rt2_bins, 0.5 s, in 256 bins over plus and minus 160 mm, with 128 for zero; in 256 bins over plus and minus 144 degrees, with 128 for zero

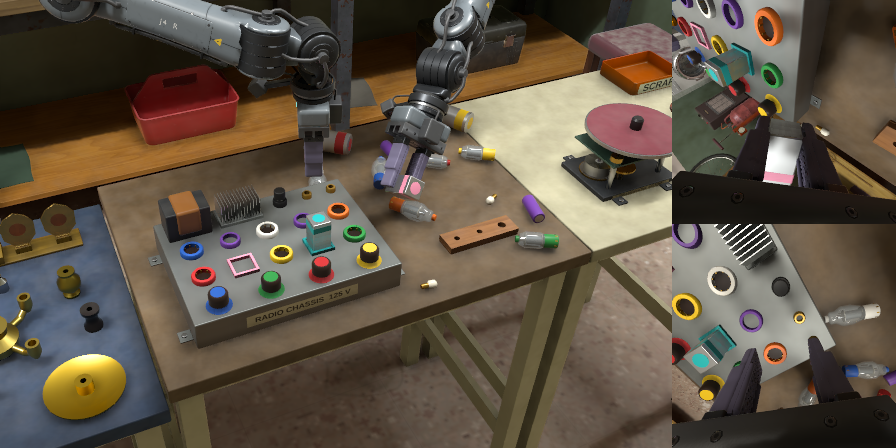R 167 -39 152, -1 0 -100, -94 35 1, 50. L 257 78 126, 46 -58 -67, 16 80 -58, 30. Base. Camera 1132 -442 880, -70 32 -64, 41 91 2

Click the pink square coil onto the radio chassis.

0 153 169 150 128 128 111 120 122 128 141 134 99 111 199 128 128 128
